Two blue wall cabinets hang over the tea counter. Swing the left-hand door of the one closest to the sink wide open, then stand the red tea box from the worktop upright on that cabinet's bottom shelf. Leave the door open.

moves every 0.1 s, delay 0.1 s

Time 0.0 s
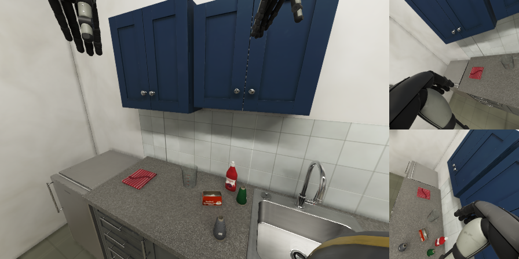C518 R543469342500600500452500588081t513490603i518589604m503590605r489590602l476588586e591481280 L457484316500600500548500412081t513510603i518411604m503411605r489410602l476412586e423471238

hold
R500505501501500500500t500503501i500497501m500496500r500496500l500497501
R501512503504500499500t500507501i500493501m500493500r500493500l500495503
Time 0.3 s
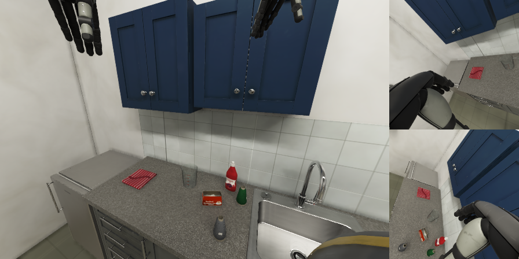C518 R543469342500600500452500588081t513490603i518589604m503590605r489590602l476588586e591481280 L457484316500600500548500412081t513510603i518411604m503411605r489410602l476412586e423471238

R503524507508499497500t500510501i500490501m500490500r500490500l500493504
R505538511512499496500t500511500i500489500m500489500r500490500l500494503
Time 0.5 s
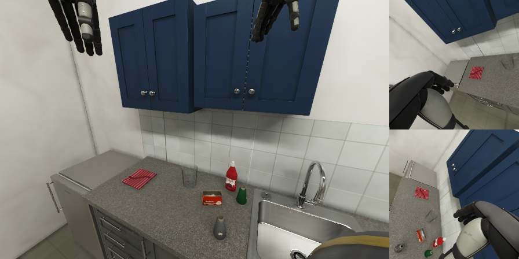C518 R544473343501600504452497588077t513494604i518584606m503585605r490585602l476584588e593482280 L457484316500600500548500412081t513510603i518411604m503411605r489410602l476412586e423471238

R505547513515499496500t500511500i500490500m500489500r500489500l501494503
R505551514516499495500t500504500i500499500m500499500r500494500l501495502
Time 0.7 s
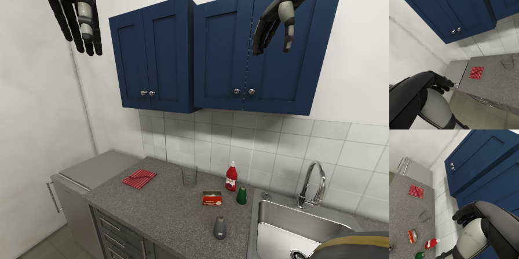C518 R545482346505599515451489587063t513501605i518577605m503578605r490578602l476580590e599489280 L457484316500600500548500412081t513510603i518411604m503411605r489410602l476412586e423471238

R505552514516499495500t501515500i500492500m500495500r500495500l500493502
R504552514516498495500t500503500i500498500m500498500r500499500l500499500
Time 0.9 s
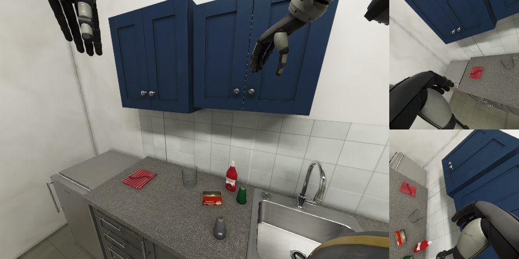C518 R546494350508596527450481584058t513505605i518575606m503575605r490574602l477577591e606498281 L457484316500600500548500412081t513510603i518411604m503411605r489410602l476412586e423471238

R503545512514498495500i500497500m500495500r500498500l500499500
R503535509511499496500l500499500
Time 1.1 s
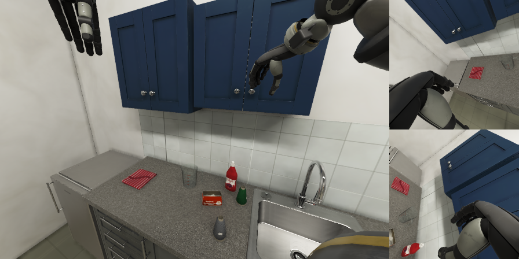C518 R547505353511592538448472581048t513511605i518571606m503573605r490572602l477575591e611511285 L457484316500600500548500412081t513510603i518411604m503411605r489410602l476412586e423471238

R503528508509500497500
R501526507508500497500
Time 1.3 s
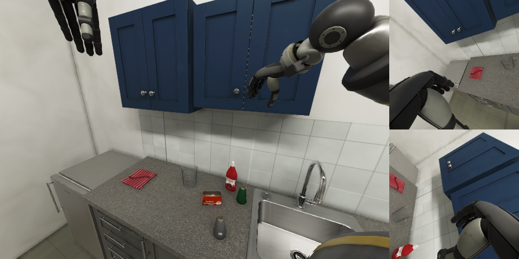C518 R548512355513588546447467578050t513508605i518571606m503571605r490572602l477574592e613524290 L457484316500600500548500412081t513510603i518411604m503411605r489410602l476412586e423471238

R500530509509499497500e474581542
R502538512511499496500
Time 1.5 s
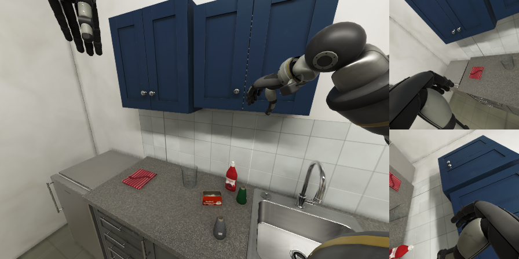C518 R548517357514584552445463575050t513508605i518571606m503571605r490571602l477573592e611538298 L457484316500600500548500412081t513510603i518411604m503411605r489410602l476412586e423471238

R505544513512499496500
R505548512515499495500
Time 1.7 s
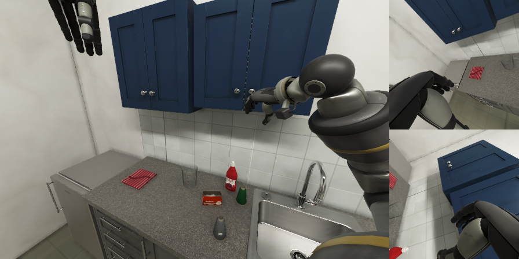C518 R548526360516579559443458571050t513508605i518571606m503571605r490571602l477573592e603558305 L457484316500600500548500412081t513510603i518411604m503411605r489410602l476412586e423471237

R506552513516500495500
R506552515517500495500
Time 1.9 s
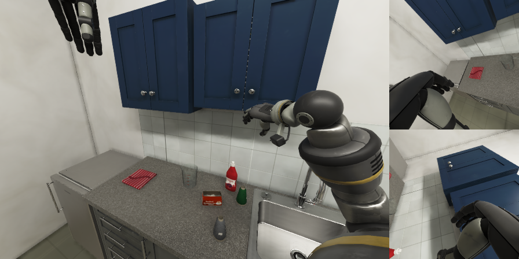C518 R549537363518571569441452565050t513508605i518571606m503571605r490571602l477573592e597577304 L457484316500600500548500412081t513510603i518411604m503411605r489410602l476412586e423471238

R504548518517499494500
R502538520518499494500
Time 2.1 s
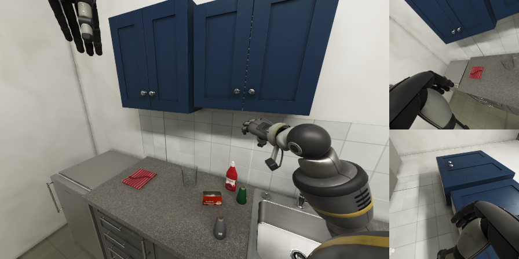C518 R551548367520560577439446558050t513508605i518571606m503571605r490571602l477573592e592594294 L457484316500600500548500412081t513510603i518411604m503411605r489410602l476412586e423471238

R500526522518499494500
R497507525518499494500
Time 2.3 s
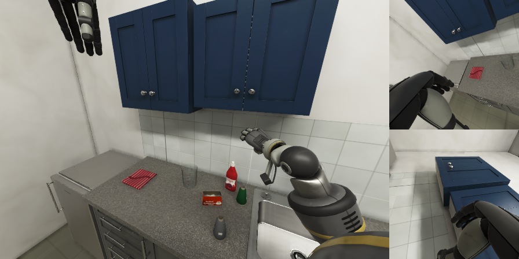C518 R551555372522548585436442550050t513508605i518571606m503571605r490571602l477573592e587604284 L457484316500600500548500412081t513510603i518411604m503411605r489410602l476412586e423471238

R493489528517498495500
R490472528515498496500
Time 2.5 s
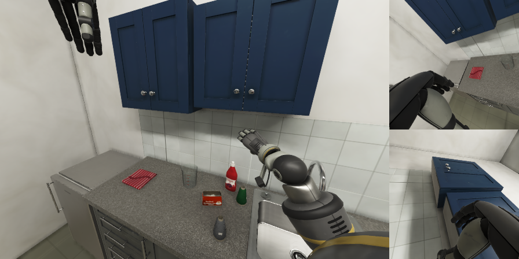C518 R550555378524535591433439542050t513508605i518571606m503571605r490571602l477573592e585607281 L457484316500600500548500412081t513510603i518411604m503411605r489410602l476412586e423471238

R489459526512499497500
R489453523510499497500
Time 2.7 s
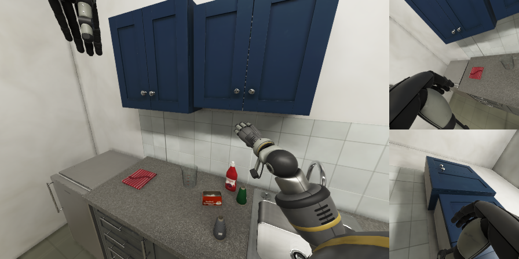C518 R548547384523525594431437534050t513508605i518571606m503571605r490571602l477573592e583606286 L457484316500600500548500412081t513510603i518411604m503411605r489410602l476412586e423471238

R489452522509499497500
R490452521508499498500
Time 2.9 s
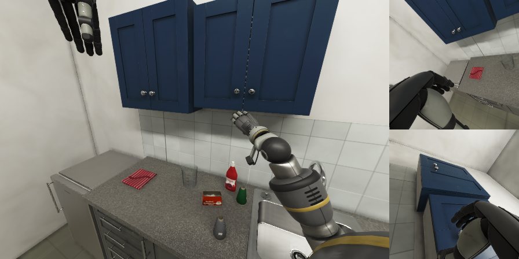C518 R546536389523517596429436529050t513508605i518571606m503571605r490571602l477573592e583601295 L457484316500600500548500412081t513510603i518411604m503411605r489410602l476412586e423471238

R490453521508499498500
R490455520508499497500e491473532
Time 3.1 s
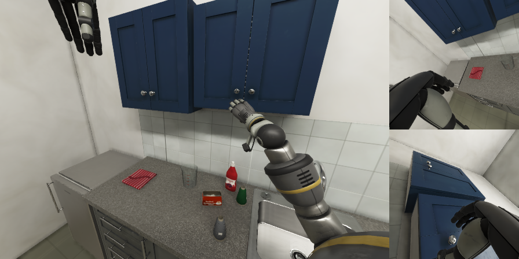C518 R544525394523511597428436525050t513508605i518571606m503571605r490571602l477573592e582594303 L457484316500600500548500412081t513510603i518411604m503411605r489410602l476412586e423471238

R491459518508500498500e490475527
R493470513506500499500e494480518
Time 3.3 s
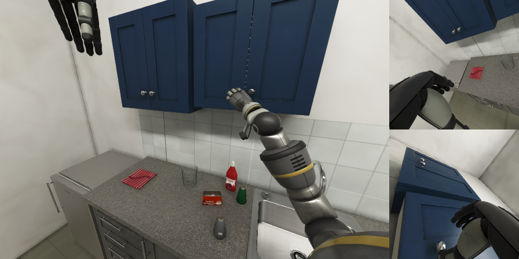C518 R541515399523505597426436521050t513508605i518571606m503571605r490571602l477573592e580588310 L457484316500600500548500412081t513510603i518411604m503411605r489410602l476412586e423471238

R496481508503499499500e497487511
R498492504e498494505
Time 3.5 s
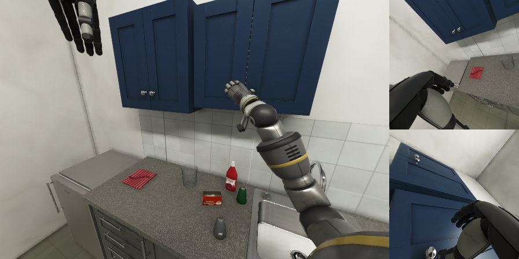C518 R540509401523501597426436518050t513508605i518571606m503571605r490571602l477573592e579583314 L457484316500600500548500412081t513510603i518411604m503411605r489410602l476412586e423471238

R500498501501500500500e500499501
Re500501499
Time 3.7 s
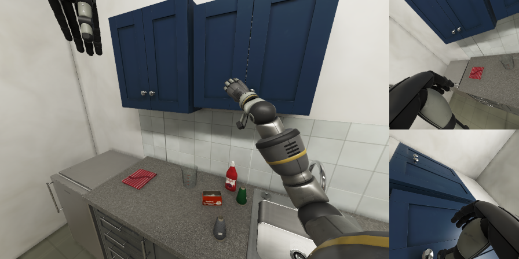C518 R540508402522500597425436518050t513508605i518571606m503571605r490571602l477573592e578581316 L457484316500600500548500412081t513510603i518411604m503411605r489410602l476412586e423471238

hold
hold
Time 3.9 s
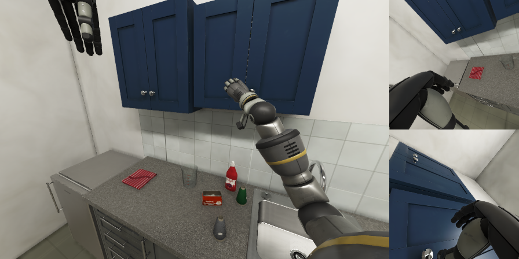C518 R540508402523500597425436517050t513508605i518571606m503571605r490571602l477573592e578582316 L457484316500600500548500412081t513510603i518411604m503411605r489410602l476412586e423471238

R502500506500501500500t500502500i500499500m500498500r500498500l500498500
R505500513500503500500i500500499m500499500
